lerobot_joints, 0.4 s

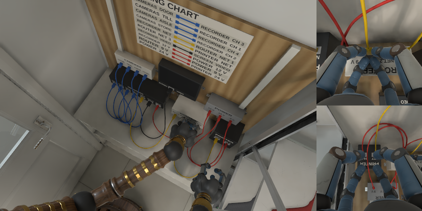R joints -21 -12 30 125 11 -70 -51, 626 -328 140, 70 0 -72, 50 71 49, 34, tips 0 -27 179, 26 0 179, -1 27 179, -27 1 180. L joints -48 26 18 75 -29 -62 -15, 795 -141 94, 68 -2 -73, -47 75 -47, 14, tips 0 20 178, 20 -2 179, 0 -14 175, -13 0 175. Torso joints 530. Base. Camera 409 -166 1264, 33 17 -93, 48 -88 0
{"right_j1.pos": -20.7, "right_j2.pos": -11.8, "right_j3.pos": 29.8, "right_j4.pos": 124.6, "right_j5.pos": 10.8, "right_j6.pos": -70.0, "right_j7.pos": -51.1, "right_grip.pos": 17, "right_thumb_x.pos": 0.0, "right_thumb_y.pos": -26.7, "right_thumb_z.pos": 178.7, "right_index_x.pos": 26.5, "right_index_y.pos": -0.2, "right_index_z.pos": 179.0, "right_middle_x.pos": -0.6, "right_middle_y.pos": 27.0, "right_middle_z.pos": 179.2, "right_ring_x.pos": -27.4, "right_ring_y.pos": 0.5, "right_ring_z.pos": 179.5, "left_j1.pos": -47.5, "left_j2.pos": 25.7, "left_j3.pos": 17.6, "left_j4.pos": 75.3, "left_j5.pos": -29.2, "left_j6.pos": -61.8, "left_j7.pos": -15.0, "left_grip.pos": 7, "left_thumb_x.pos": 0.0, "left_thumb_y.pos": 20.2, "left_thumb_z.pos": 177.7, "left_index_x.pos": 19.7, "left_index_y.pos": -2.1, "left_index_z.pos": 179.2, "left_middle_x.pos": -0.2, "left_middle_y.pos": -13.6, "left_middle_z.pos": 175.2, "left_ring_x.pos": -13.3, "left_ring_y.pos": 0.2, "left_ring_z.pos": 174.9, "t1.pos": 530.4, "forward.pos": 0.0, "left.pos": 0.0, "turn_left.pos": 0.0}

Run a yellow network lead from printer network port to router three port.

{"right_j1.pos": -20.7, "right_j2.pos": -11.7, "right_j3.pos": 29.8, "right_j4.pos": 124.6, "right_j5.pos": 10.8, "right_j6.pos": -70.0, "right_j7.pos": -51.1, "right_grip.pos": 18, "right_thumb_x.pos": 0.0, "right_thumb_y.pos": -27.2, "right_thumb_z.pos": 178.7, "right_index_x.pos": 25.9, "right_index_y.pos": -0.5, "right_index_z.pos": 179.6, "right_middle_x.pos": -0.5, "right_middle_y.pos": 26.9, "right_middle_z.pos": 179.2, "right_ring_x.pos": -27.0, "right_ring_y.pos": 0.5, "right_ring_z.pos": 179.4, "left_j1.pos": -46.9, "left_j2.pos": 26.5, "left_j3.pos": 17.6, "left_j4.pos": 74.0, "left_j5.pos": -29.2, "left_j6.pos": -61.2, "left_j7.pos": -15.4, "left_grip.pos": 0, "left_thumb_x.pos": 0.0, "left_thumb_y.pos": 14.6, "left_thumb_z.pos": 174.9, "left_index_x.pos": 12.6, "left_index_y.pos": 3.9, "left_index_z.pos": 175.9, "left_middle_x.pos": -0.5, "left_middle_y.pos": -13.9, "left_middle_z.pos": 174.9, "left_ring_x.pos": -13.9, "left_ring_y.pos": 0.2, "left_ring_z.pos": 175.3, "t1.pos": 530.4, "forward.pos": 0.0, "left.pos": 0.0, "turn_left.pos": 0.0}
